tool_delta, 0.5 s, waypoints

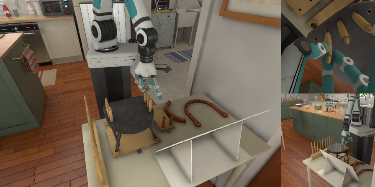R 24 423 640, -1 100 -2, -93 -2 -37, 6, tips 0 -11 145, 96 -31 142, 7 9 146, -6 8 146, -88 -29 145. Base. Camera 662, 0 58 82, 100 0 0

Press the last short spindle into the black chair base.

R499500521500500500494t500517489i500500500m490486489r510487490l500500500
